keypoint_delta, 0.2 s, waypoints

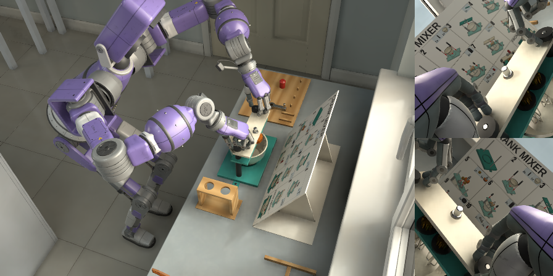R 5 1122 954, 0 100 1, 100 0 -2, 18, tips 13 29 124, 25 58 125, 6 66 125, -10 42 59. L 77 1120 1118, 1 100 -1, -61 1 80, 36, tips 15 -21 124, 24 -72 125, 6 -72 125, -10 -41 66. Base. Camera 1287, -6 75 66, 100 8 0

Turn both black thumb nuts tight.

R501501495520500509479500491t511524492i497492497m499483494r500501498 L500500499504500497498500505t500500500i500500499m500500500r500500500 B500500500
